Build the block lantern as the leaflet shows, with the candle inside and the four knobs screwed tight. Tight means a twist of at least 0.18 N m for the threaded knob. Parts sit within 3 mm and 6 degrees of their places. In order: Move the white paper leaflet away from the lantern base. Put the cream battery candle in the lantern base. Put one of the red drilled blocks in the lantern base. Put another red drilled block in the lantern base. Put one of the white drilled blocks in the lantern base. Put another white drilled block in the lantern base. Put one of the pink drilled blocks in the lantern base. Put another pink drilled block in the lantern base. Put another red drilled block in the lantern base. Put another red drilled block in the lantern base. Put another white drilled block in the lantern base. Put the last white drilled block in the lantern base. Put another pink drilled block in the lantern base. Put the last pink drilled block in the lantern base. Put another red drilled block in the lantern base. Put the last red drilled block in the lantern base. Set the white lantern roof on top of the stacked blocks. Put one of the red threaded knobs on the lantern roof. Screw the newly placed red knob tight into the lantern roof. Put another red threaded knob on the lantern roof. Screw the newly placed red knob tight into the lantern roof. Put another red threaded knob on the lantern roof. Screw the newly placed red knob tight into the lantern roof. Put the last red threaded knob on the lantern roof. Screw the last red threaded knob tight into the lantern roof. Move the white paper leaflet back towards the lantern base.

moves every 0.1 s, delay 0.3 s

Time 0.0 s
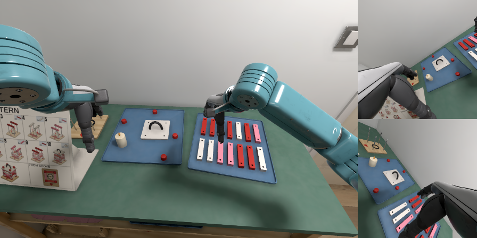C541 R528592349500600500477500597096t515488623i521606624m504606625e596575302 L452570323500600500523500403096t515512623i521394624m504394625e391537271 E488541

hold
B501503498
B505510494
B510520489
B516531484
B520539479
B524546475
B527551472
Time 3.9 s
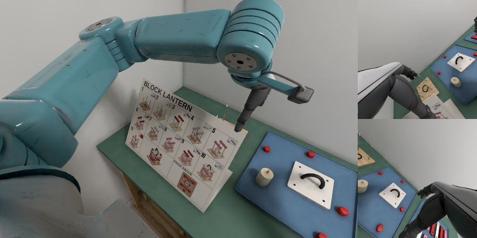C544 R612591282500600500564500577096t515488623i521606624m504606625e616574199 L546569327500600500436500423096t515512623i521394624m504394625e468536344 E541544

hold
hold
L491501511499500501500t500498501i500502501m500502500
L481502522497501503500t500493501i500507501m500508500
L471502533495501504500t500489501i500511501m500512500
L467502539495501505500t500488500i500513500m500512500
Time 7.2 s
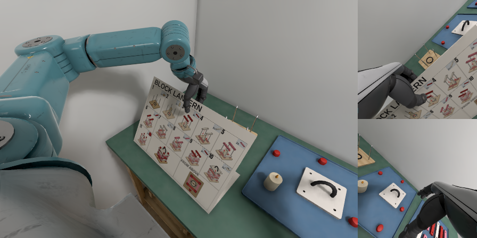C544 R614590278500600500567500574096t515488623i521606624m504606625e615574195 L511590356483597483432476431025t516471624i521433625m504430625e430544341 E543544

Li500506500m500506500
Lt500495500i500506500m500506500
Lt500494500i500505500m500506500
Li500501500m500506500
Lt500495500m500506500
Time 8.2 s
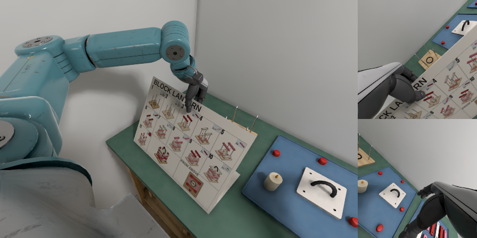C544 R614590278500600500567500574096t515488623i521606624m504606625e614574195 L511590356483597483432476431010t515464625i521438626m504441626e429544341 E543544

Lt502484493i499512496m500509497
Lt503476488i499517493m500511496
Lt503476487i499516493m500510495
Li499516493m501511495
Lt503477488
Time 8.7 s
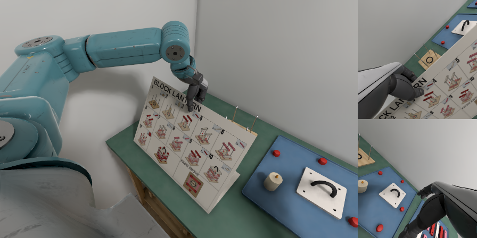C544 R614590278500600500567500574096t515488623i521606624m504606625e614574195 L511590356483597483432476431001t515457624i521441625m504441625e429544341 E543544

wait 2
L494495495
L488491489
L484489485
L483488484500500501500
L484488485
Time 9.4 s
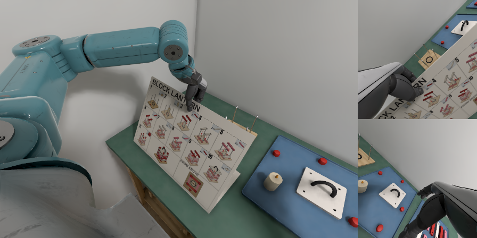C544 R614591278500600500567500574096t515488623i521606624m504606625e614574195 L509589355483597483432476431000t515455623i519443624m505443625e428544341 E543544

L484487486
L485485485
L486484486
L488485488
L490487490
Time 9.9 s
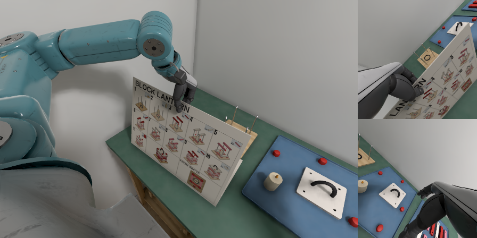C544 R614591278500600500567500574096t515488623i521606624m504606625e614574195 L501583347483597483432476431000t516455623i519443624m505444625e420541337 E543544

L495491494
hold
hold
Lt501477488
hold
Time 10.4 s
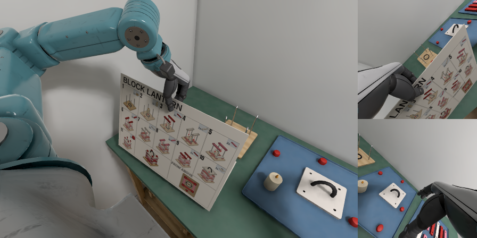C544 R614590278500600500567500574096t515488623i521606624m504606625e615574195 L496577342483597483432476431000t516455623i519443624m505445625e416539334 E543544

hold
L493500495500494500500
L487501491500488500500
L486501494500483500500
L489500499500481500500
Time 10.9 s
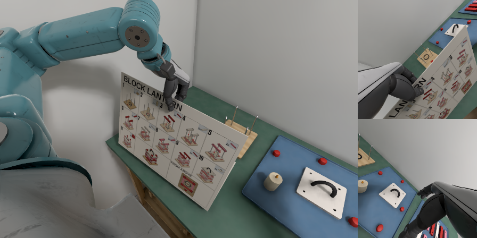C544 R614590278500600500567500574096t515488623i521606624m504606625e614574195 L496577342483597483433476430000t516455623i519443624m505445625e416539334 E543544

L491500502500480500500
L492500503500479500500
L492500504500479500500
L493500505500480500500
L493500506500480501500
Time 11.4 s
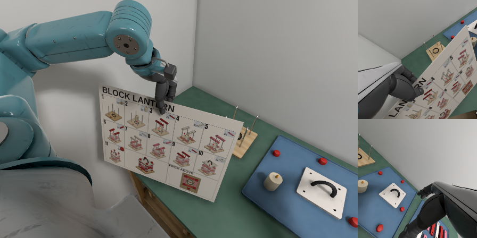C544 R614591278500600500567500574096t515488623i521606624m504606625e614574195 L490578340490597478459476412000t516456623i519443624m505445625e412539332 E543544

L493499508500479501500
L493499513500479500500
L492499518500480500500
L492500522500480500500t500477488i501516493
L492500525500480500500
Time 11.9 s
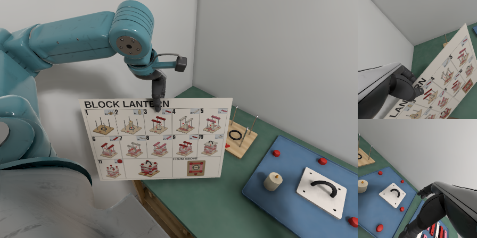C544 R614590278500600500567500574096t515488623i521606624m504606625e614574195 L486578342498597476491476403000t516456623i519443624m505445625e413539332 E543544

L493499527500480501500
L494499529500480501500
L499500533501481500500i499514494e512498508
L504500537501484500500
L510499538501488500500
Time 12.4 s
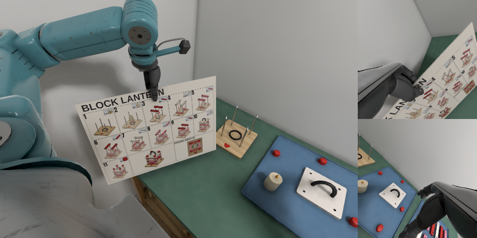C544 R614590278500600500567500574096t515488623i521606624m504606625e615574195 L482578356507597476531475408000t516456623i521443624m505444625e415540334 E543544

L515499537500492500500
L519499537500495500500
L520499536501496500500
L519500536501496500500
L519500536501496500500
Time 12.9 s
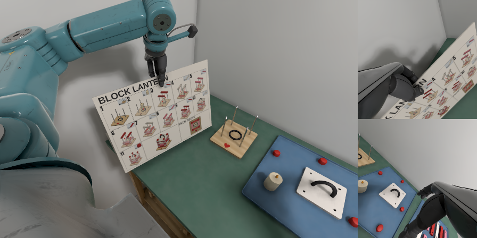C544 R614590278500600500567500574096t515488623i521606624m504606625e615574195 L486578375513597478552475418000t516456623i521443624m505444625e425540339 E543544

L520499536501496500500
L520499535501497500500
L517499530501497500500
L513499524501497499500
L508499514
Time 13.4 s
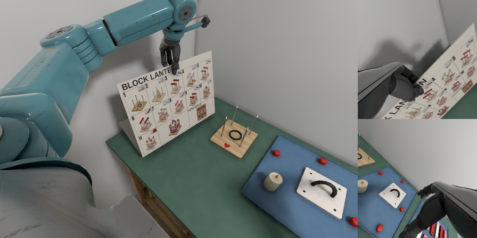C544 R614590278500600500567500574096t515488623i521606624m504606625e615574195 L495578393514597479558475422000t516456623i521443624m505444625e442540345 E543544

hold
hold
hold
hold
L499506498500499500500e497500500
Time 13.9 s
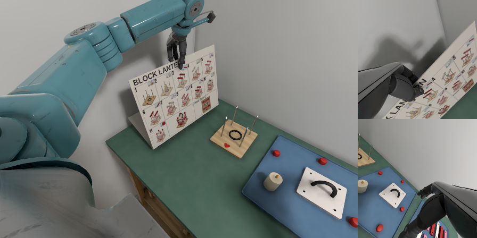C544 R614590278500600500567500574096t515488623i521606624m504606625e614574195 L501578403515597481561475425000t516456623i521443624m505444625e454539347 E543544

L498513497500498500500e495502500
L496514500500498500500
L494510504
L492507507
L491506508
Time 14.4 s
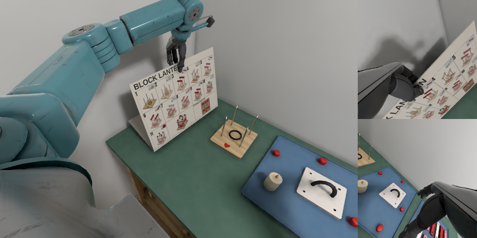C544 R614590278500600500567500574096t515488623i521606624m504606625e615574195 L500582403515597481562476426000t516456623i521443624m505444625e453540347 E543544

L491506509
L492506508t500477489m500510495
L493507507
L493507507
L493508507
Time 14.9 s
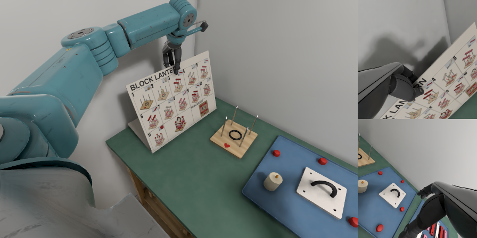C544 R614590278500600500567500574096t515488623i521606624m504606625e615574195 L496586407516597481563476426000t516456623i522443624m505444625e451541346 E543544

L494508506
L494508505
L495508504
L497506502
L500505500t500483492i499511496m500508496
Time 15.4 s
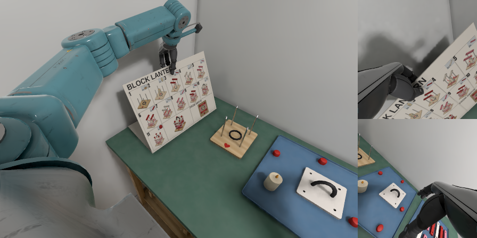C544 R614590278500600500567500574096t515488623i521606624m504606625e615574195 L492588411516597481563476426000t516455623i522443624m504444625e451542347 E543544

Lt500494498i500504499m500503499
Lt500501500i500499500m500499500
Lt500502500
Lt500502500i500499499m500499499
Lt500502500i500498500m500498500
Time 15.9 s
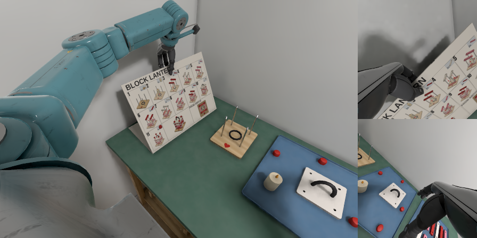C544 R614590278500600500567500574096t515488623i521606624m504606625e615574195 L490590412516597482563476426000t516456623i522442625m504443625e451543347 E543544

Lt500508500i500494500m500494500
Lt500516501i500486501m500489500
Lt500521501i499479500m501486499
Li499482500m501485499
Li499494500
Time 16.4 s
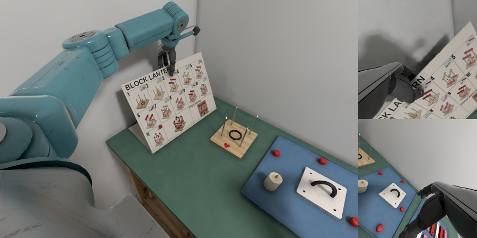C544 R614590278500600500567500574096t515488623i521606624m504606625e615574195 L491590412515597481563476426005t515459623i522438625m504439625e451543346 E543544

Li500503500m500498500
Li500507500m499503500
Lm499504501
hold
hold
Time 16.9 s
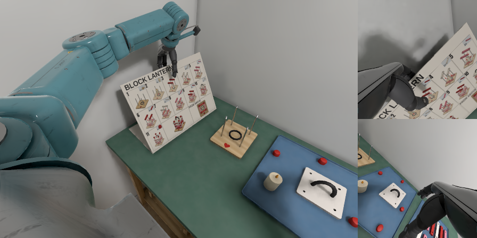C544 R614590278500600500567500574096t515488623i521606624m504606625e615574195 L491590412515597481563476426043t515480624i521422625m505423624e451543346 E543544

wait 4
L497490503t500503500i500498500m500498500
L494479506
L493473507m500498500
L493472507
L496471503500502500500
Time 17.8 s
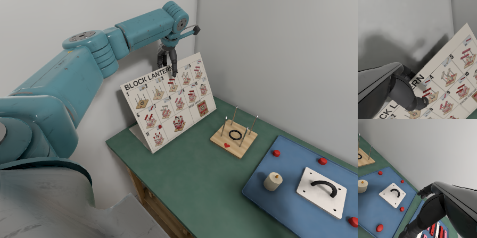C544 R614590278500600500567500574096t515488623i521606624m504606625e615574195 L490589412515597481563476426040t515481624i521425625m504425625e451542346 E543544

L502472496501506500500t500503500i500497500m500497500
L514482481502512501500
L526494467503517501500e480501498
L532502459503519501500e482504498
L533504457502520501500e487504498
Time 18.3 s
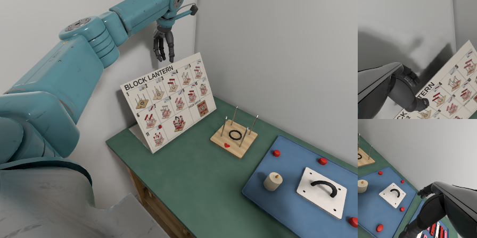C544 R614590278500600500567500574096t515488623i521606624m504606625e614574195 L488576414515597481561475425045t515483624i521423625m504423625e452536346 E543544

L533505457502520501500e493504499
L534505458502520501500e499503500
L534504457502520500500
L534504457502520500500
L533504458502520500500
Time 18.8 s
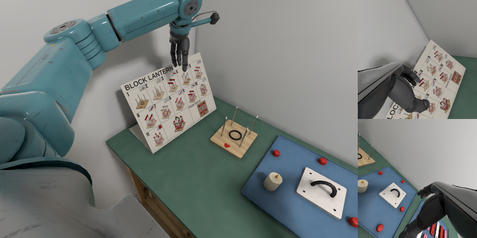C544 R614591278500600500567500574096t515488623i521606624m504606625e614574195 L504574394506598483531482407050t515486624i521421625m504421625e445538346 E543544

L533504458502520500500
L533504457502520499500
L533504457503520499500e517500501
L532504458503520499500e518499501
L532504458502520499500e520501501
